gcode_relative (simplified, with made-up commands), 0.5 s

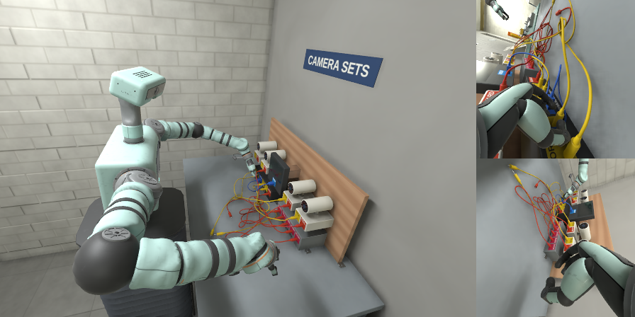R 421 -418 192, 44 -20 -88, 42 91 0, 12, tips 14 22 91, 14 56 91, 5 37 62. L 601 259 40, 43 -1 -90, 3 100 0, 13, tips 14 -21 91, 14 -57 91, 5 -37 61. Base. Camera 174 -786 779, 25 84 -48, 96 -26 5

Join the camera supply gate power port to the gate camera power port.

T1 G91 G1 X-0.9 Y0.0 Z0.4 A0.0 B0.0 C0.0 S12.0
T2 G91 G1 X-94.6 Y-8.5 Z27.1 A-0.3 B0.0 C-7.3 S12.2
T2 M100 (thumb) 0.0 -1.4 0.3
T2 M100 (index) 0.0 2.7 0.1
